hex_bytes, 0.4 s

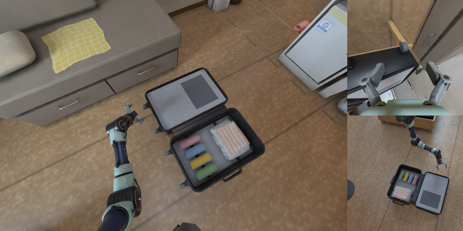R -222 775 325, 16 74 66, -64 -43 64, 96. Base. Camera 1210, 0 93 36, 100 0 0

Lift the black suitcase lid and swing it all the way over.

7DF81F711800800800002800800800
